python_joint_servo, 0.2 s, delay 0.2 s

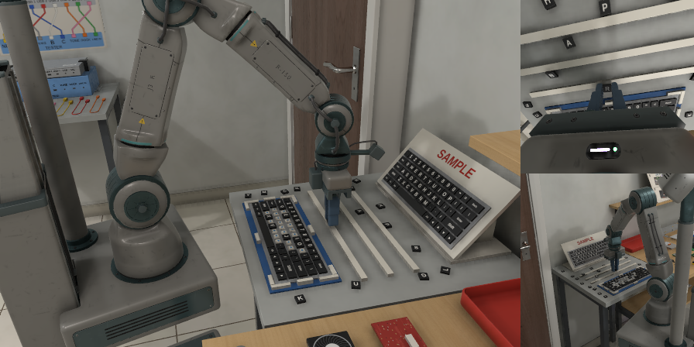R joints 3 13 -23 123 7 45 -11, 422 -158 33, 1 -1 -100, -33 -94 0, 16. Torso joints 346. Base. Camera -25 -799 518, 37 82 -44, 90 -43 -5
arm.servo_j([0.056, 0.235, -0.394, 2.142, 0.124, 0.777, -0.188])
arm.gripper.move(0.016)
torso.move(0.346)
base.move(0.000, 0.000, 0.000)

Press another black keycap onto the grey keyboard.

arm.servo_j([-0.034, 0.053, -0.369, 2.353, 0.027, 0.734, -0.080])
arm.gripper.move(0.012)
